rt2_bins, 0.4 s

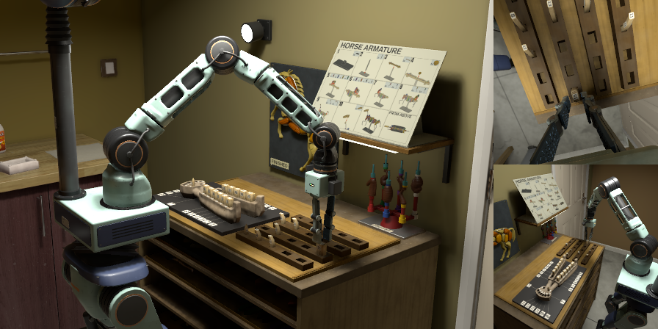R 465 -312 90, 0 0 -100, 100 3 0, 28. Base. Camera -711 -1538 767, 57 77 -27, 80 -60 1

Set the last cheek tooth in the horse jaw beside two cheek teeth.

0 128 128 121 128 128 128 203 128 128 128
